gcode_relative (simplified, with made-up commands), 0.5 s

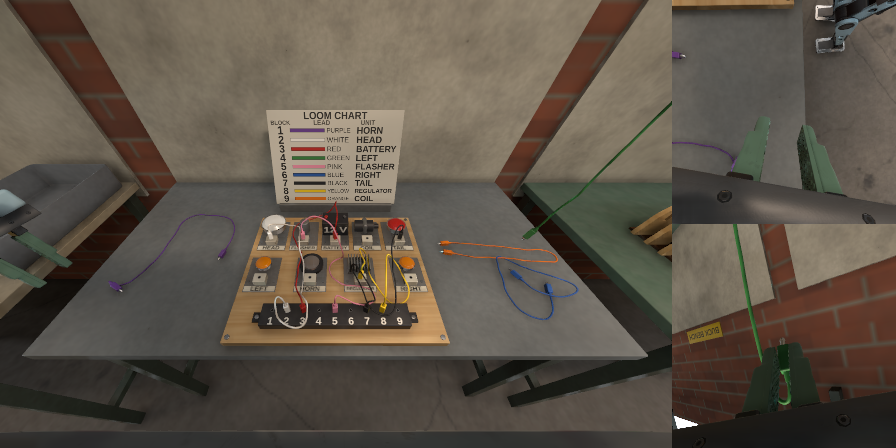R 516 -456 750, 82 -48 -31, 51 86 0, 11. L 389 469 233, -6 -29 -96, -97 26 -1, 28. Base. Head 0 45. Camera 183 0 543, 71 0 -70, 0 -100 0

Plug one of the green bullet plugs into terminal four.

T1 G91 G1 X0.0 Y0.0 Z0.0 A0.0 B0.0 C0.0 S0.0
